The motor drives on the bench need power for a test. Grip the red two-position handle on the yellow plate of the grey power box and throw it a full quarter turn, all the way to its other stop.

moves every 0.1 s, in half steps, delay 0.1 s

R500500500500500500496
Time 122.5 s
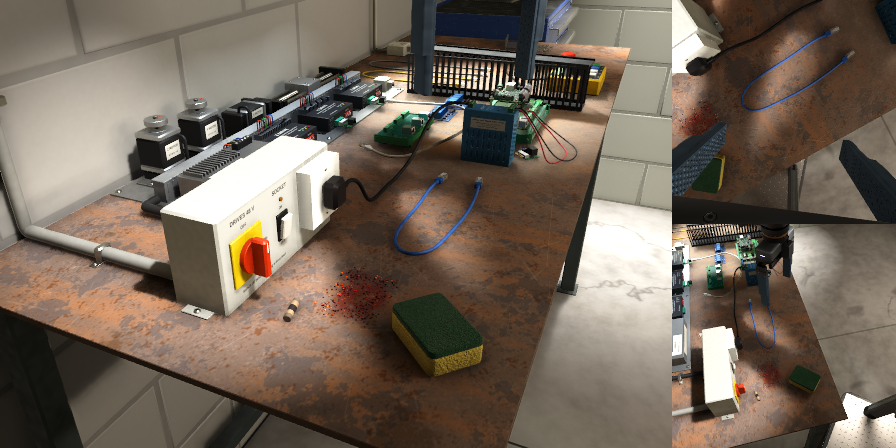C529 R537549422499600499592501540128e568461321

R497502497502498499500
R493506495506496495487
R484510490514492491500
R473516484522490486476
R466518479529488488500
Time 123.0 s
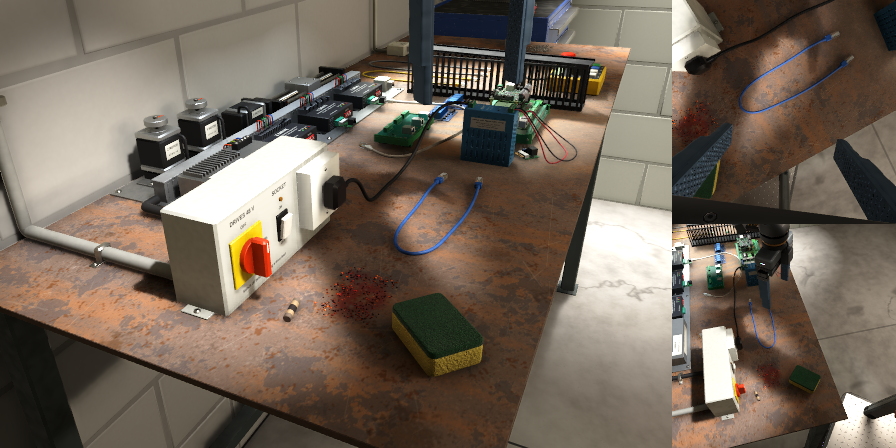C529 R535551420504600506590493543106e567460318

R462520477535486492489
R459520477536486496500
R457518476535488502489
R455518475533488508500
R452518475533486514489
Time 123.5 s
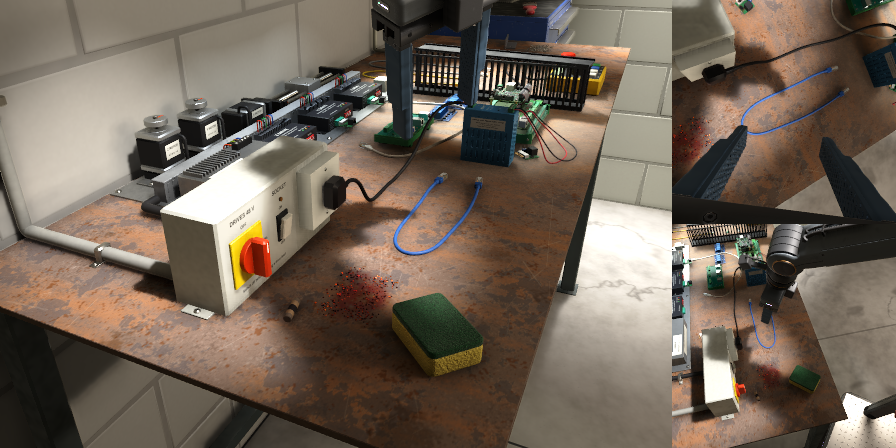C529 R525556415508593535584475547082e571457302

R451518476531486518500
R451516473528484521490
R451518470523482525500
R450518469520480527489
R449518467516476528500
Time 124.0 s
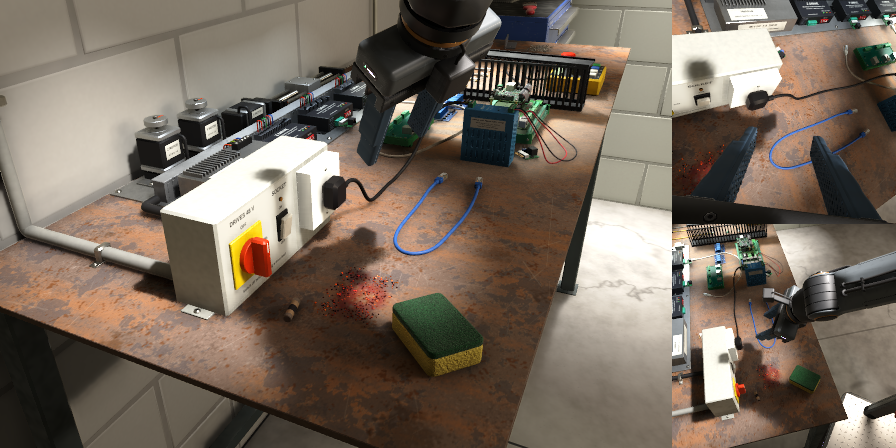C529 R511561407484578561582476552052e578456289

R448518466512474527492
R453520469508476525500
R458518472504478520500
R464516473501478517500
R460518468500474516500
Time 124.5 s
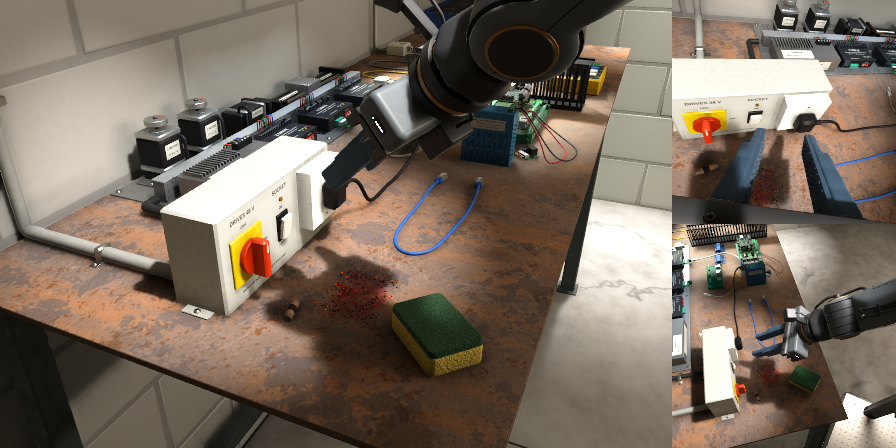C529 R499565399455566561573488567042e581456286

R456524464499468517500
R455528459496466514500
R455528459493464511500
R462526461494466508500
R470526468495470504500
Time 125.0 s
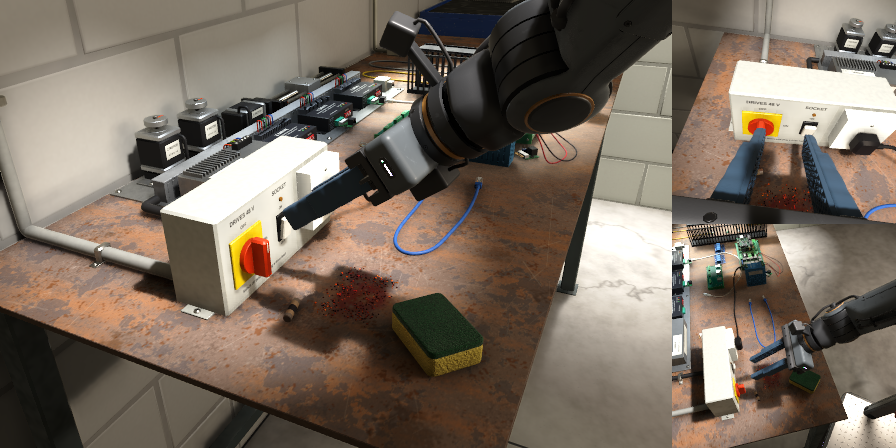C529 R487572389432560542551498586042e576456292

R479520476497476503500
R487514485497484500500
R494506492498492501500
hold
hold
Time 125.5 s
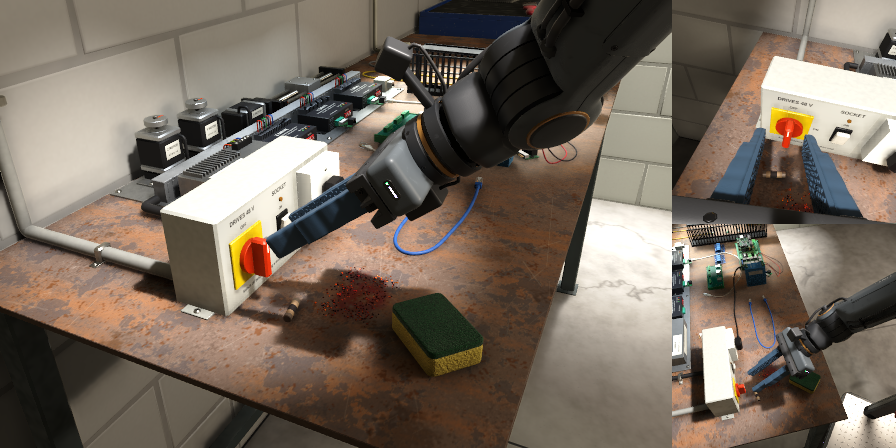C529 R483576385425560529537500593042e572456300

hold
R501500502
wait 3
R491510508502502506493
R480520514505502512488
R471532519506504516500
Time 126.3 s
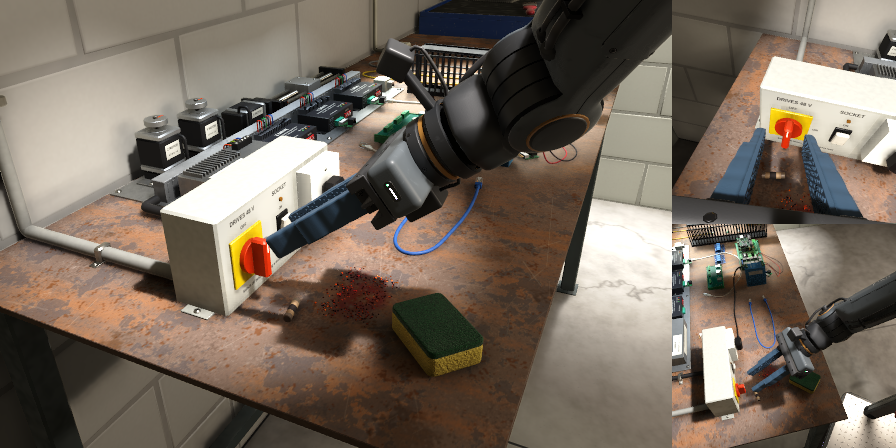C529 R482577385425558530537500593042e571457302

R470532520507504518483
R477528517506504510500
R488516510504502505500
R494506502
R498504501
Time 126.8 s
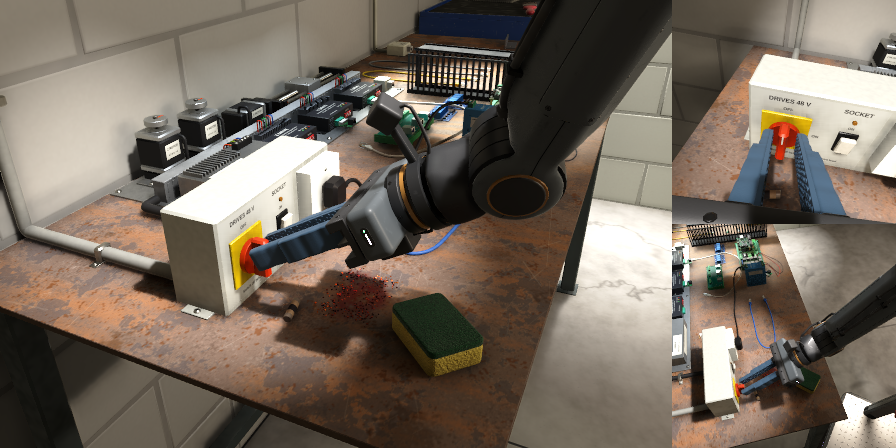C529 R476584389420549535540500592025e562460316

hold
R500500500500500500475
hold
hold
hold
hold
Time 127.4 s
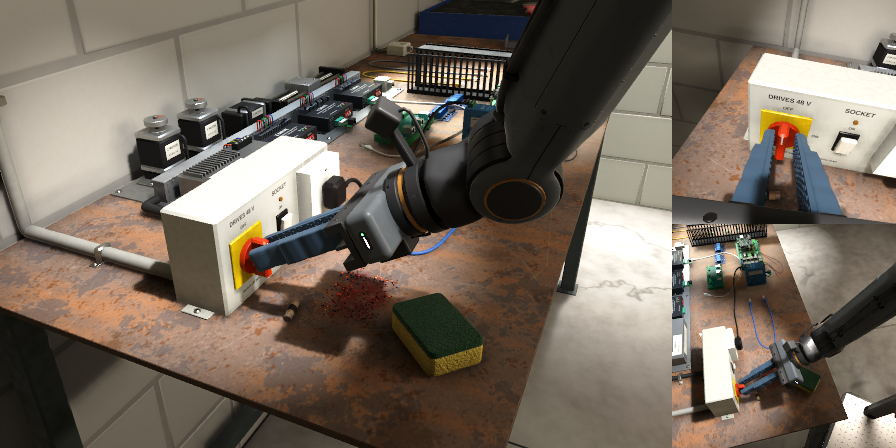C529 R476585389420549534539500592013e562460316

hold
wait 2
R503500503494500502500
R503500503487502506500
R503500503478502511500
R503500503470504515500
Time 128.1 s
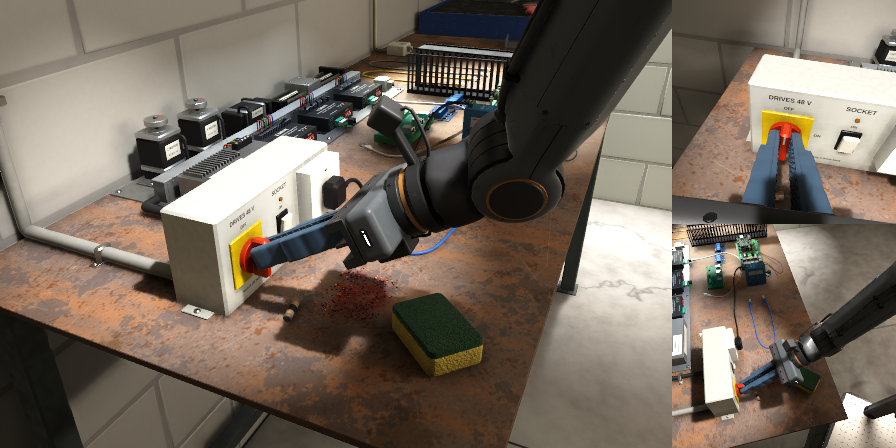C529 R476585389419548532540505592012e562460317

R503500503466504516500
R503500503465506517500
R503498503465506517500
R501498502466506516500
R501498502465506514500
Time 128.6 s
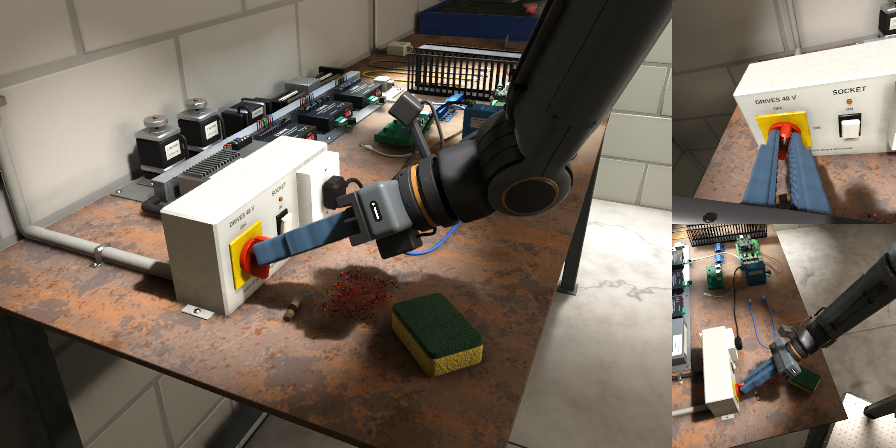C529 R476585390413544521540538584011e561462325

R501498502463506515500
R501498502463506515500
R501498502463508513500
R501498502464508510500
R500496500464508510500
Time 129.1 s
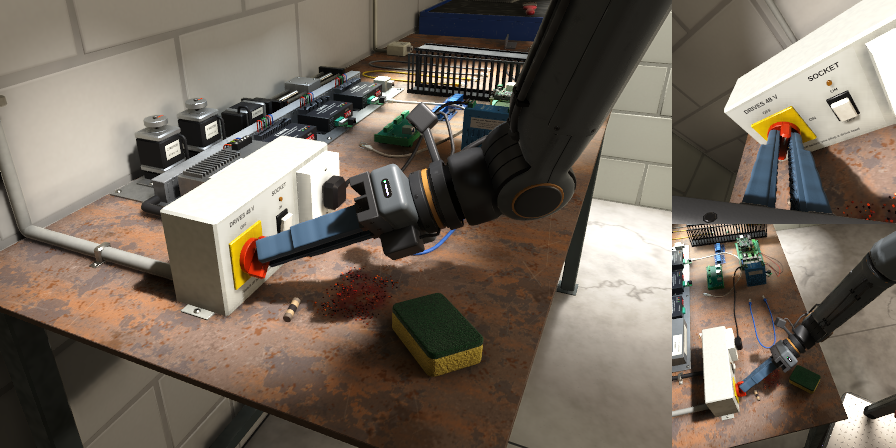C529 R476585390408538513536565567011e561466333

R500496500462508508500
R500496500461508509500
R502496499461508509500
R502496499461506507500
R502496499460506505500
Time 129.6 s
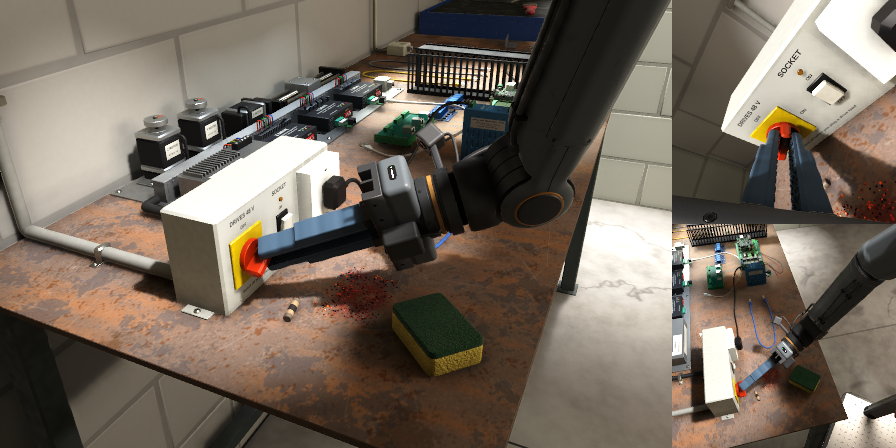C529 R476586390405531506531588536013e560469340

R502494499460504505500
R502494499460504505500
R502494499461502504500
R502494499461500504500
R502494499464500501500
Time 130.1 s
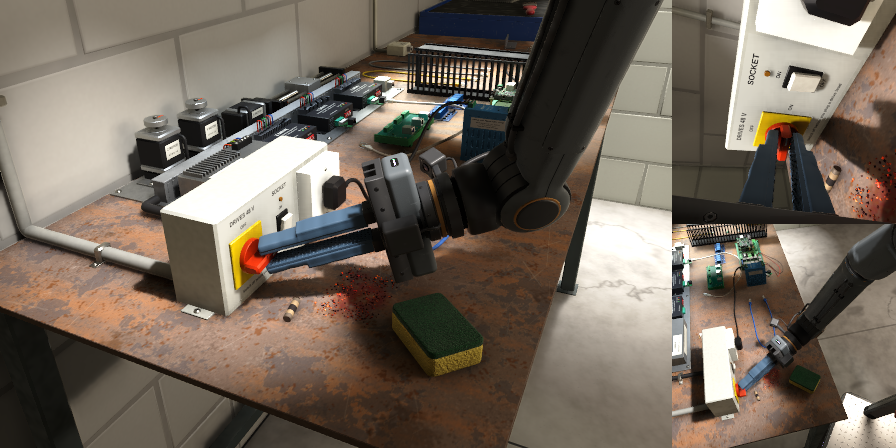C529 R476586390404526499526596502014e560472345

R502492499473500499500
R502492499482500500500
hold
R502492499490498503500
hold
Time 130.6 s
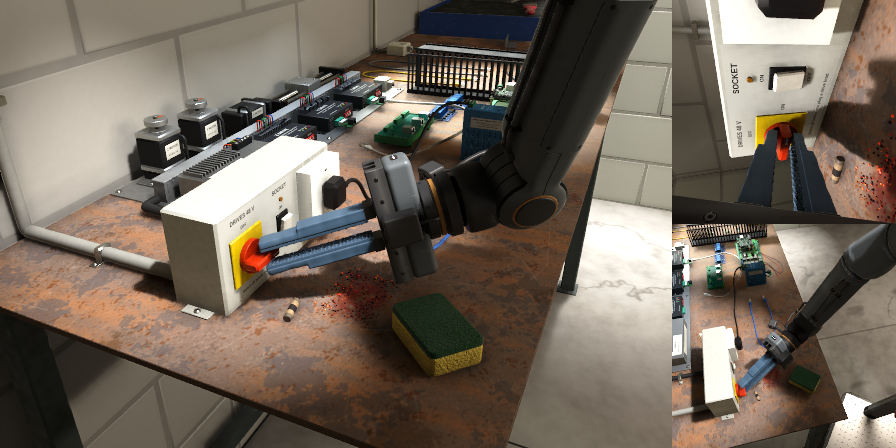C529 R476586390404526495526595485016e560473347

hold
R502492499491500502512
hold
hold
hold
hold
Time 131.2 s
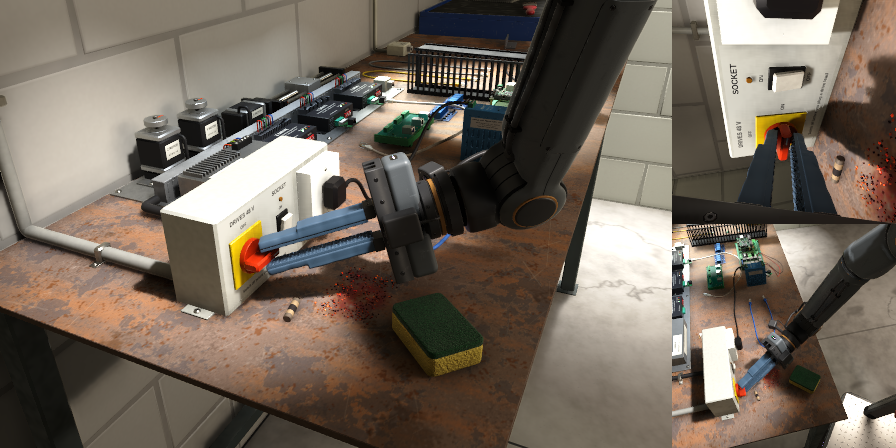C529 R476586390404526495526595484016e560473347

hold
R506502498496498501506
R516498500
R533484501500500500529
R548462501
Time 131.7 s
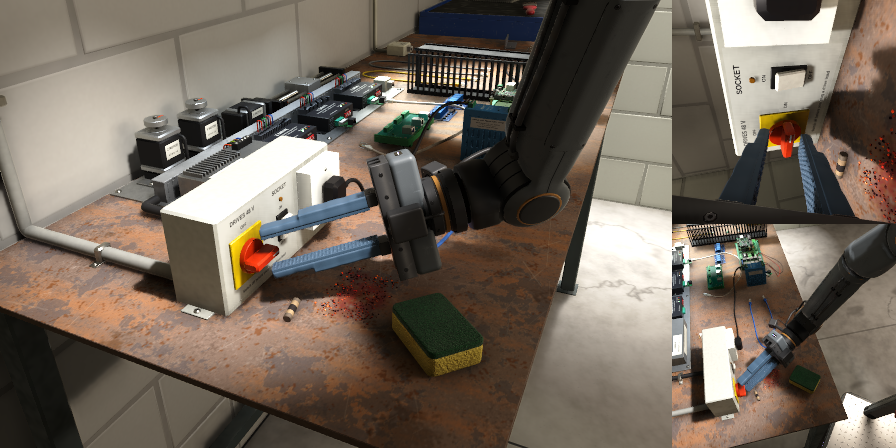C529 R478585390403524494525595481034e561473347

R559444502500500500540
R557434502500500500540
R545436501500500500540
R530450501500498500525
R517472501
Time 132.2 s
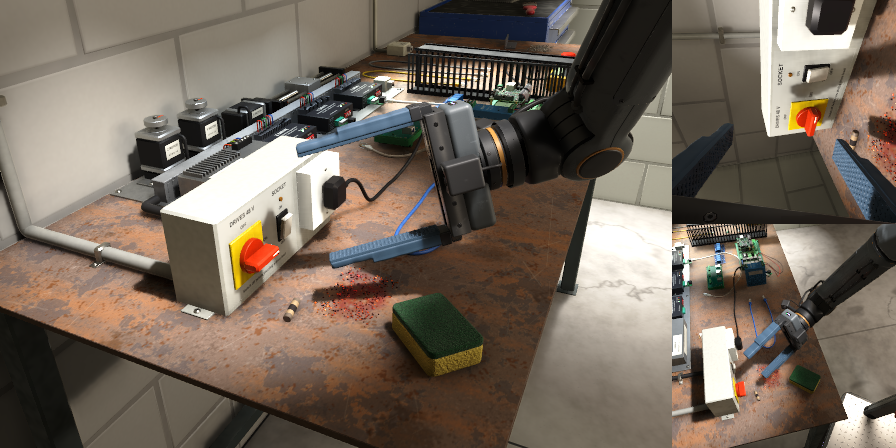C529 R492570391403524494525595481123e570466335

R506488500
hold
hold
hold
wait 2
R499500498
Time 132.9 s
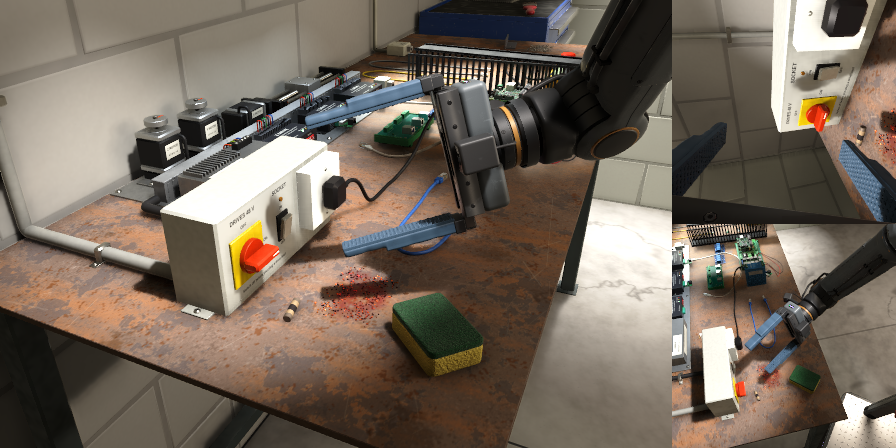C529 R494567391403524494525595482128e571464332

hold
hold
hold
hold
hold
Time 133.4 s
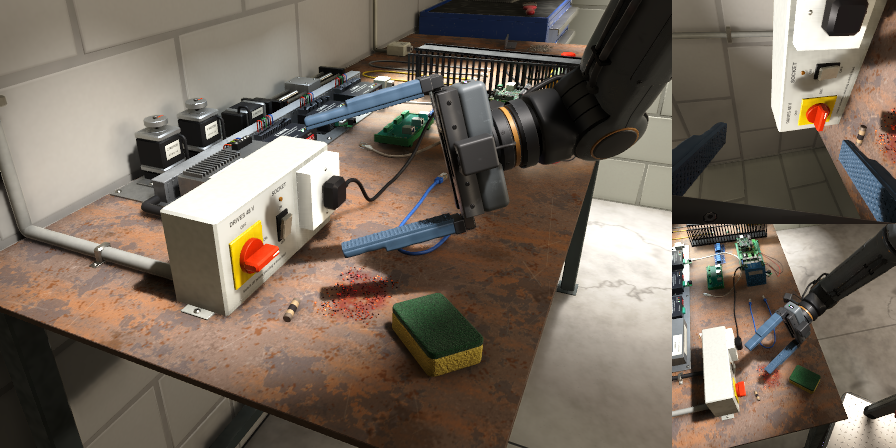C529 R494567391403524494525595482128e571464332

hold
hold
hold
hold
hold
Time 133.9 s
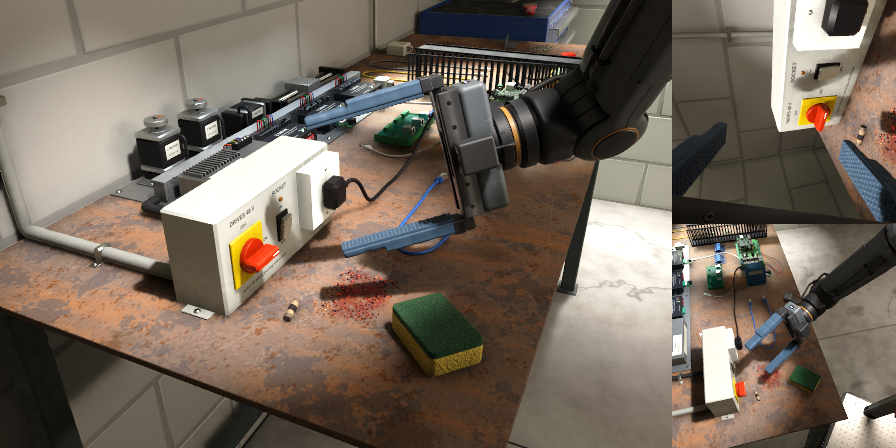C529 R494567391403524494525595482128e571464332

done
